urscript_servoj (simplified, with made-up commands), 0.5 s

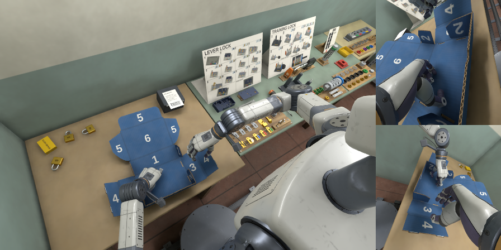R joints 43 47 -76 125 52 -52 16, 353 -44 123, -13 8 -99, 48 88 1, 38, tips 15 21 124, 21 74 126, 4 74 125, -13 75 122, -28 74 109. L joints 11 41 -39 101 63 -54 -40, 416 156 -1, -2 -1 -100, -37 93 0, 28, tips 15 -17 107, 16 -77 107, 6 -44 74, -10 -40 66, -21 -39 60. Torso joints 799. Base. Camera 197 306 934, 32 -43 -84, -67 -73 12
right: servoj([0.7545, 0.8218, -1.3225, 2.1834, 0.9117, -0.9038, 0.2712])
right: rq_move(153)
right: set_thumb([0.015, 0.021, 0.124])
right: set_index([0.021, 0.074, 0.126])
right: set_middle([0.004, 0.074, 0.125])
right: set_ring([-0.013, 0.075, 0.122])
right: set_little([-0.028, 0.074, 0.109])
left: servoj([0.1916, 0.7150, -0.6760, 1.7635, 1.1007, -0.9474, -0.7046])
left: rq_move(179)
left: set_thumb([0.015, -0.017, 0.107])
left: set_index([0.016, -0.077, 0.107])
left: set_middle([0.006, -0.044, 0.074])
left: set_ring([-0.010, -0.040, 0.066])
left: set_little([-0.021, -0.039, 0.060])
set_torso([0.799])
set_base([0.000, 0.000, 0.0000])

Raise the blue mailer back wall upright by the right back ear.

right: servoj([0.9321, 0.7346, -1.3339, 1.9030, 1.3921, -0.9589, -0.1929])
right: rq_move(180)
right: set_thumb([0.016, 0.028, 0.123])
right: set_index([0.021, 0.068, 0.125])
right: set_middle([0.004, 0.070, 0.125])
right: set_ring([-0.013, 0.071, 0.122])
right: set_little([-0.028, 0.073, 0.109])
left: servoj([0.1912, 0.7028, -0.6849, 1.7194, 1.1228, -0.9354, -0.7472])
left: rq_move(188)
left: set_thumb([0.014, -0.020, 0.109])
left: set_index([0.016, -0.075, 0.109])
set_torso([0.798])
set_base([0.000, 0.000, -0.0004])
